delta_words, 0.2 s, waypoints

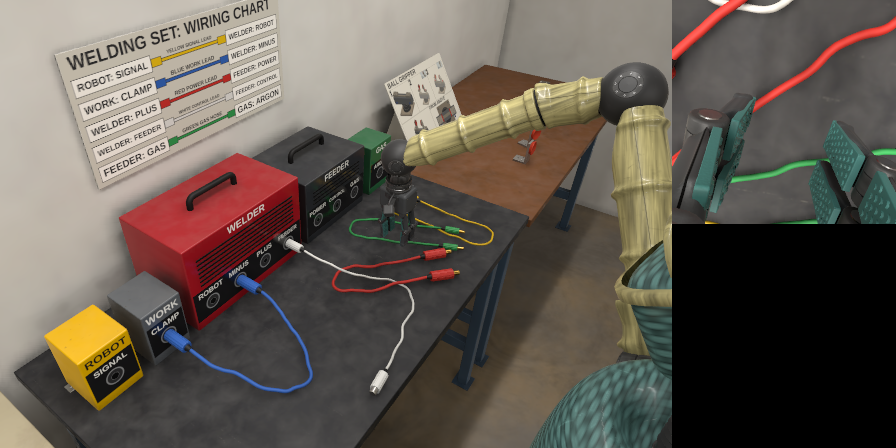R 160 832 1080, 5 100 6, -75 0 66, 50. Base. Camera 932, 0 60 80, 100 0 0

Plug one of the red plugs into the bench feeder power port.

R right 65 down 23 away 7 cw 28 tipright 1 B500500500
